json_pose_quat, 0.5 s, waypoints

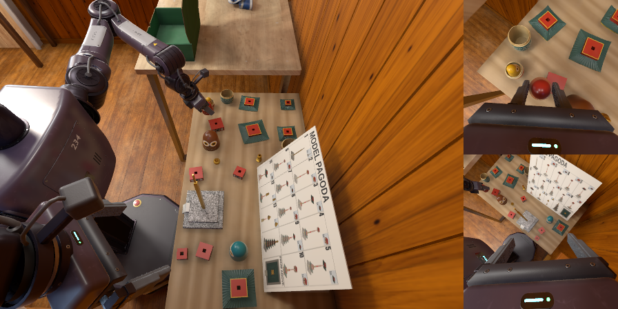R 382 -182 467, 30 35 -89, 73 -68 -2, 110. L 363 422 87, 37 27 -89, 60 -80 0, 47. Base. Camera 528 -244 819, -5 52 -85, 100 8 -1
{"right": {"position": [0.382, -0.182, 0.467], "rotation": [0.104, -0.892, -0.386, -0.213], "gripper": 0.110}, "left": {"position": [0.363, 0.422, 0.087], "rotation": [0.074, -0.923, -0.305, -0.224], "gripper": 0.047}, "base": [0.000, 0.000, 0.000]}

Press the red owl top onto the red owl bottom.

{"right": {"position": [0.382, -0.182, 0.468]}, "left": {"position": [0.313, 0.462, 0.088], "rotation": [0.095, -0.893, -0.385, -0.213], "gripper": 0.031}}
